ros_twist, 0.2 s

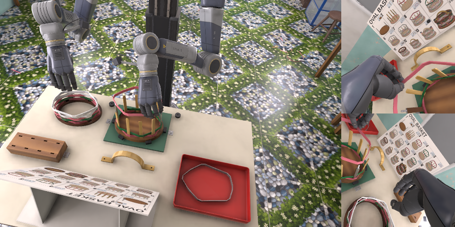R 429 -233 218, 0 0 -100, 87 49 0, 17, tips 15 31 124, 21 63 126, 4 63 125, -13 63 121, -28 66 109. L 471 57 176, 4 18 -98, -99 -13 -6, 0, tips 15 -40 123, 21 -52 125, 4 -52 125, -13 -47 121, -28 -49 110. Base. Camera 977 170 813, -63 -5 -77, -16 98 7

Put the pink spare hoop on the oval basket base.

right_twist: {linear: {x: 0.000, y: 0.000, z: 0.000}, angular: {x: 0.00, y: 0.00, z: 0.00}}
right_gripper: {position: 0.017}
right_thumb: {thumb_x: 0.000, thumb_y: 0.000, thumb_z: 0.000}
right_index: {index_x: 0.000, index_y: 0.000, index_z: 0.000}
right_middle: {middle_x: 0.000, middle_y: 0.000, middle_z: 0.000}
right_ring: {ring_x: 0.000, ring_y: 0.000, ring_z: 0.000}
right_little: {little_x: 0.000, little_y: 0.000, little_z: 0.000}
left_twist: {linear: {x: 0.002, y: -0.002, z: -0.024}, angular: {x: -0.06, y: -0.05, z: 0.04}}
left_gripper: {position: 0.000}
left_thumb: {thumb_x: 0.000, thumb_y: 0.000, thumb_z: 0.000}
left_index: {index_x: 0.000, index_y: 0.000, index_z: 0.000}
left_middle: {middle_x: 0.000, middle_y: 0.000, middle_z: 0.000}
left_ring: {ring_x: 0.000, ring_y: 0.000, ring_z: 0.000}
left_little: {little_x: 0.000, little_y: 0.000, little_z: 0.000}
cmd_vel: {linear: {x: 0.000, y: 0.000}, angular: {z: 0.00}}
